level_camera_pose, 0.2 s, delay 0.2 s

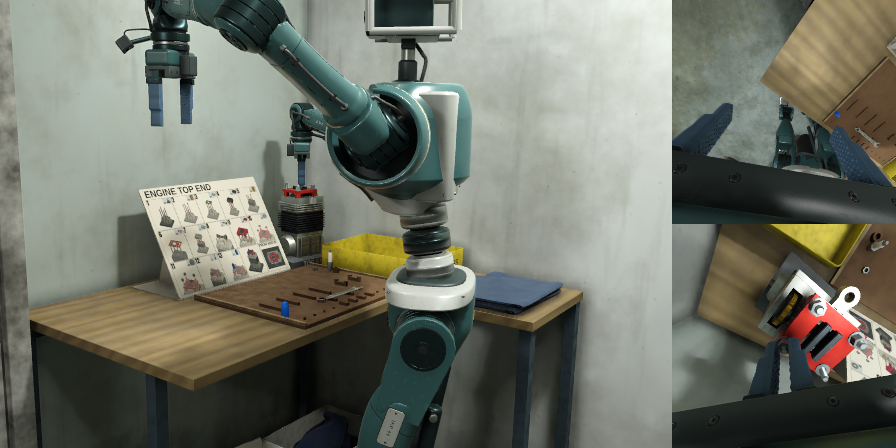R -103 263 2203, 0 100 1, 8 1 -100, 12. L -300 47 1326, 0 100 0, 23 0 97, 110. Base. Camera 1330, 0 18 98, 100 -2 0
R474566801500600501508501400012 L425512582500600500523500597110 B500500500

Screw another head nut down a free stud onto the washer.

R474565801500600501508501400030 L425512581
